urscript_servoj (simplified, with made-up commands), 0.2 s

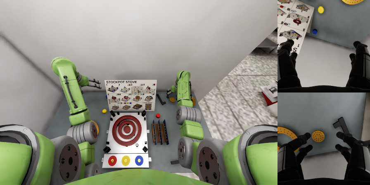R joints 13 14 48 31 143 114 51, 577 -309 100, -1 1 -100, 20 98 1, 64, tips 18 -40 147, 18 40 147, -18 40 146, -18 -40 146. L joints 20 -18 85 62 61 -148 -31, 502 351 317, 26 9 -96, -33 94 0, 126, tips 18 81 143, 18 -81 143, -18 -81 143, -18 81 142. Torso joints 823. Base. Head 0 55. Camera 106 0 839, 57 0 -82, 0 -100 0
right: servoj([0.2280, 0.2393, 0.8304, 0.5387, 2.4979, 1.9865, 0.8853])
right: rq_move(126)
right: set_thumb([0.018, -0.040, 0.147])
right: set_index([0.018, 0.040, 0.147])
right: set_middle([-0.018, 0.040, 0.146])
right: set_ring([-0.018, -0.040, 0.146])
left: servoj([0.3546, -0.3177, 1.4801, 1.0872, 1.0560, -2.5789, -0.5353])
left: rq_move(0)
left: set_thumb([0.018, 0.081, 0.143])
left: set_index([0.018, -0.081, 0.143])
left: set_middle([-0.018, -0.081, 0.143])
left: set_ring([-0.018, 0.081, 0.142])
set_torso([0.823])
set_base([0.000, 0.000, 0.0000])
set_head([0.0009, 0.9606])

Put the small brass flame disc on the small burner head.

right: servoj([0.2628, 0.3886, 0.6620, 0.4747, 2.5611, 1.8486, 0.8896])
right: rq_move(125)
right: set_index([0.018, 0.041, 0.146])
left: servoj([0.3558, -0.3200, 1.4825, 1.0875, 1.0575, -2.5806, -0.5348])
left: set_middle([-0.018, -0.082, 0.142])
set_base([0.000, 0.000, -0.0004])
